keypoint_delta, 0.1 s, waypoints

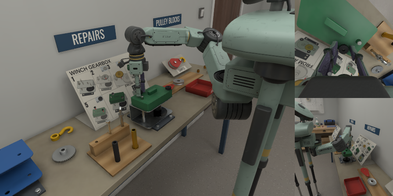R -57 375 785, 0 100 0, -15 0 -99, 36. Base. Camera 536, -3 47 88, 100 5 0

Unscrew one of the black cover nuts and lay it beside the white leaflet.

R499500500535499488467499512 B500500500
